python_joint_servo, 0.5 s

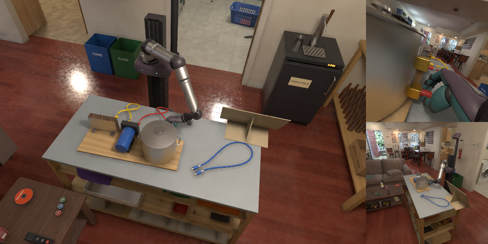R joints -51 80 -3 56 131 -90 -13, 532 269 55, 41 -39 -82, -4 -91 41, 14, tips 12 33 123, 23 61 125, 5 63 126, -10 43 56, -22 42 51. Torso joints 749. Base. Camera 1537 582 1325, -65 -13 -75, -24 97 4
arm.servo_j([-0.898, 1.395, -0.057, 0.982, 2.289, -1.571, -0.219])
arm.gripper.move(0.014)
arm.move_thumb(0.012, 0.033, 0.123)
arm.move_index(0.023, 0.061, 0.125)
arm.move_middle(0.005, 0.063, 0.126)
arm.move_ring(-0.010, 0.043, 0.056)
arm.move_little(-0.022, 0.042, 0.051)
torso.move(0.749)
base.move(0.000, 0.000, 0.000)

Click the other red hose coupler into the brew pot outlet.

arm.servo_j([-0.912, 1.392, -0.059, 1.007, 2.278, -1.577, -0.200])
arm.gripper.move(0.000)
arm.move_thumb(0.018, 0.060, 0.112)
arm.move_index(0.022, 0.046, 0.120)
arm.move_middle(0.005, 0.046, 0.118)
arm.move_little(-0.021, 0.041, 0.051)
